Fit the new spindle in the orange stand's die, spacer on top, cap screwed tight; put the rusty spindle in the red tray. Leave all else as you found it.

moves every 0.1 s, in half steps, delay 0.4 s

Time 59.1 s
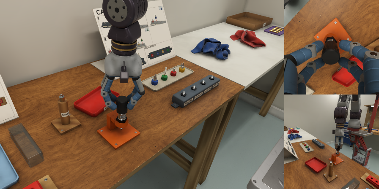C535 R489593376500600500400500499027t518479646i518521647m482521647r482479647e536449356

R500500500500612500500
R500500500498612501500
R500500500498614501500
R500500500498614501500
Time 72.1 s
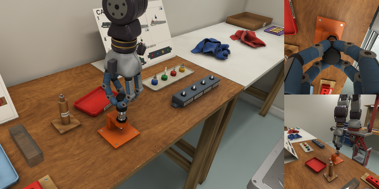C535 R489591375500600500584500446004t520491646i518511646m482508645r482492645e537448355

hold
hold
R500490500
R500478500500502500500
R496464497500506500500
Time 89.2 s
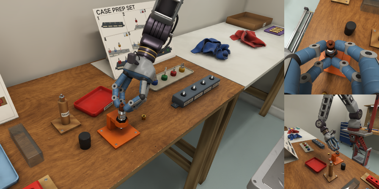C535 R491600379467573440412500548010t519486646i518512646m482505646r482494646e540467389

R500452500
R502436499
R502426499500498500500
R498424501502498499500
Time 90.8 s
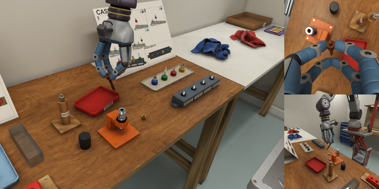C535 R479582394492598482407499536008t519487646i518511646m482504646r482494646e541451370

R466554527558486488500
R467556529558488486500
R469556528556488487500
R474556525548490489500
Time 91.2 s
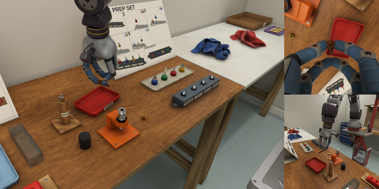C535 R471592402504598521404498526008t519487646i518511646m482504646r482494646e529459363

R482552517536494492500
R492542511520496495500
R500528504507498497500
R503514501
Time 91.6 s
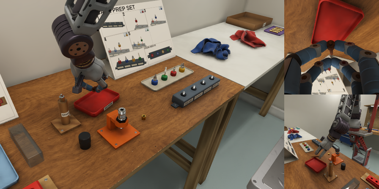C535 R464603409508581557401498516008t519487646i518511646m482504646r482494646e515473357

R500506500
hold
hold
R503506501
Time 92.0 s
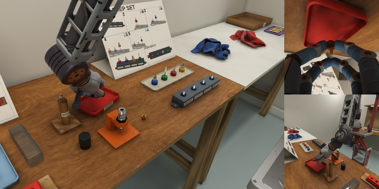C535 R462610412509573567401500514008t519487646i518511646m482504646r482494646e509485355

R503514501
R503524501
R500530500
R500530500
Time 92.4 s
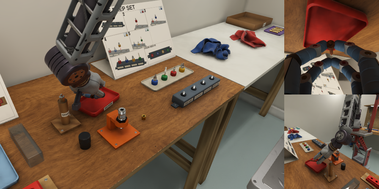C535 R462610412509573567401500513008t519487646i518511646m482504646r482494646e508486355

R500526500
R500518500
R500510500
hold
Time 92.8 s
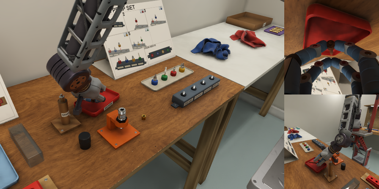C535 R463616412509573567401500514008t519487646i518511646m482504646r482494646e507489355

R500502500
hold
hold
Rt500514494i500479490m500480489r500519490
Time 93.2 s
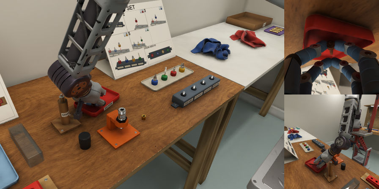C535 R463619412509573567401500514008t519487646i518511646m482504646r482494646e506492356

Rt500505498i500493497m500493497r500507497
Rt500499500i500501500m500501500r500499500
hold
Rt500499500
Ri500500499m500500499r500500499
Rt500497500i500502500m500502500r500498500
Rt500494500i500506500m500507500r500493500
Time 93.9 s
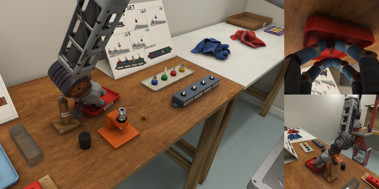C535 R463619412509573567401500514012t519485647i518513646m482506647r482493646e506493356

Rt500493499m500510500r500491500
Rt500497500i500503500m500510500r500492500
hold
Rt500502500
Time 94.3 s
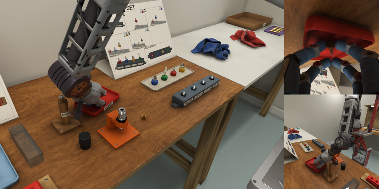C535 R463619412509573567401500514015t519483647i518514646m482507646r482491646e506493356

Rt500503500
hold
hold
hold
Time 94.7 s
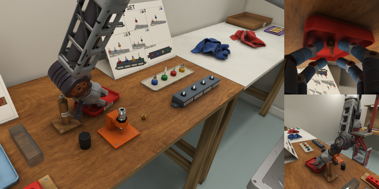C535 R463619412509573567401500514023t519479646i518519646m482518646r482483646e506493356

R500490500t500498500i500502500m500503500r500497500
R500478500t500497500
R500462500498504505500
R500450500495508513500
R499438498486518527500
R496434497478528542500
R496434495470540549500
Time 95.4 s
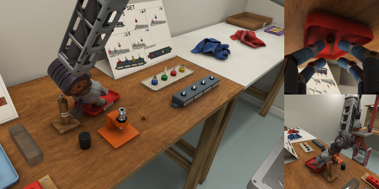C535 R463617412509573567401500513024t519480646i518520646m482520646r482481646e507491355

R497436493465546552500
R496436495460548552500
R496436495457550549500
R492444493457548545500
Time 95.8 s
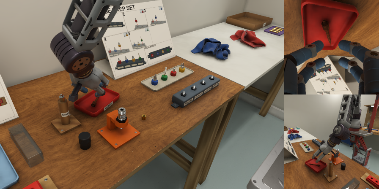C535 R462605411502581559405483527026t519479646i518520646m482521646r482479646e513477357

R490452489459546539500
R484466479464546537500
R475478465469548537500
R465490454474550539500
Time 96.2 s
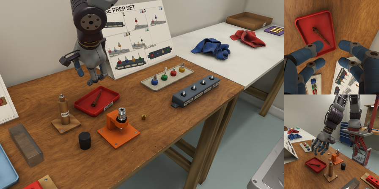C535 R461592409487592536432465564026t519479646i518520646m482521646r482479646e526462361

R461498450478552539500
R459506446481550540500
R461510445481548540500
R465516450478544539500
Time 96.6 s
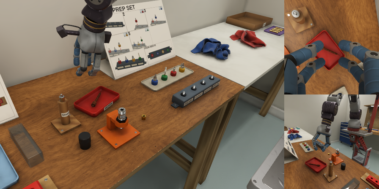C535 R456584404470593519469471591026t519479646i518520646m482521646r482479646e533455363

R467518454478538537500
R475518465481526526500
R486514480490514516500
R494510492496506506500
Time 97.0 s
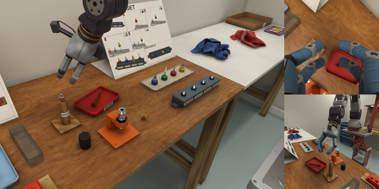C535 R448584394451585521512483598026t519479646i518520646m482521646r482479646e531455358

hold
hold
hold
R502508499
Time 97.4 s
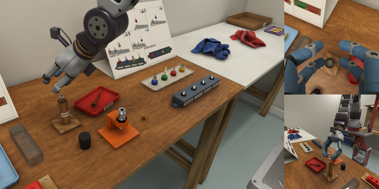C535 R442588386440577522534499594026t519479646i518520646m482521646r482479646e527458355

R501516497
R501528497
R501532497t500501500i500499500m500499500r500501500
R501530497t500504500i500496500m500495500r500504500
